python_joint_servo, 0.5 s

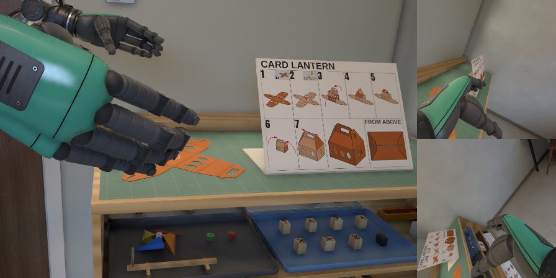R joints -25 38 37 124 72 -51 76, 438 -371 306, 58 77 -26, 68 -63 -37, 96, tips 15 -12 123, 21 106 124, 4 106 125, -13 107 122, -28 104 102. L joints -4 10 -2 129 23 -49 60, 495 126 298, 50 -76 -41, -86 -50 -12, 96, tips 15 12 123, 21 -106 124, 4 -106 125, -13 -107 122, -28 -104 102. Torso joints 380. Base. Camera 404 -725 374, 28 91 -30, 96 -27 6
right.servo_j([-0.443, 0.658, 0.649, 2.160, 1.251, -0.887, 1.334])
right.gripper.move(0.096)
right.move_thumb(0.015, -0.012, 0.123)
right.move_index(0.021, 0.106, 0.124)
right.move_middle(0.004, 0.106, 0.125)
right.move_ring(-0.013, 0.107, 0.122)
right.move_little(-0.028, 0.104, 0.102)
left.servo_j([-0.069, 0.182, -0.041, 2.258, 0.407, -0.848, 1.041])
left.gripper.move(0.096)
left.move_thumb(0.015, 0.012, 0.123)
left.move_index(0.021, -0.106, 0.124)
left.move_middle(0.004, -0.106, 0.125)
left.move_ring(-0.013, -0.107, 0.122)
left.move_little(-0.028, -0.104, 0.102)
torso.move(0.380)
base.move(0.000, 0.000, 0.000)

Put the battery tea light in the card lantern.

right.servo_j([-0.380, 0.572, 0.662, 2.173, 1.228, -0.957, 1.286])
left.servo_j([-0.075, 0.145, -0.025, 2.274, 0.415, -0.849, 0.995])
torso.move(0.335)
